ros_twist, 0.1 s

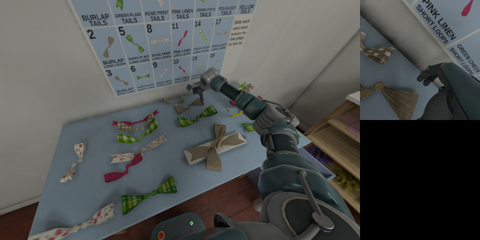R 702 -331 906, 1 -17 -98, 100 6 0, 76, tips 15 1 125, 24 93 126, 6 92 125, -10 40 66, -22 39 59. Base. Head -17 49. Camera 129 -28 1407, 63 -19 -75, -30 -96 0

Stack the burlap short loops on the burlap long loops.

twist: {linear: {x: -0.006, y: 0.007, z: -0.046}, angular: {x: 0.00, y: 0.00, z: 0.00}}
gripper: {position: 0.074}
thumb: {thumb_x: 0.000, thumb_y: 0.019, thumb_z: 0.000}
index: {index_x: 0.000, index_y: -0.021, index_z: 0.000}
middle: {middle_x: 0.000, middle_y: -0.025, middle_z: 0.000}
ring: {ring_x: 0.000, ring_y: 0.000, ring_z: 0.000}
little: {little_x: 0.000, little_y: 0.000, little_z: 0.000}
cmd_vel: {linear: {x: 0.000, y: 0.000}, angular: {z: 0.00}}
head: {pan: 0.00, tilt: 0.00}
